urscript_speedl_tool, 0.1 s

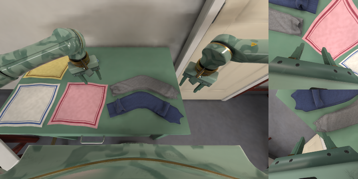R 263 421 260, -1 100 -1, -84 0 54, 60. L -209 420 302, 1 100 -1, -92 1 -39, 60. Base. Head 0 60. Camera 1301, 0 87 50, 100 0 0

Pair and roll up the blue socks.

speedl(in_tool([0.128, 0.019, 0.022, 0.00, 0.29, 0.00]), a=5) # right
rq_move(116) # right
speedl(in_tool([0.000, 0.000, 0.000, 0.00, 0.00, 0.00]), a=5) # left
rq_move(115) # left
set_base([0.000, 0.000, 0.00])
set_head([0.00, 0.00])
